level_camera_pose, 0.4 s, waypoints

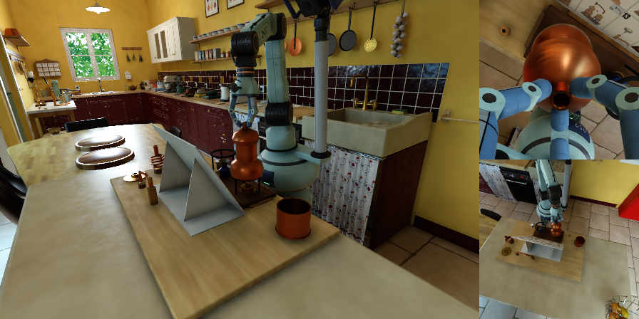R 15 180 864, -2 99 -11, -58 8 81, 20, tips 0 -17 146, 17 10 146, -15 9 146. Base. Camera 477, -1 34 94, 100 4 0
R504545466498599489442508581020t500500500i500500500m500500500 B500500500

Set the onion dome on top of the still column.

R504545466498599489442508581034t500491500i504502501m493503500
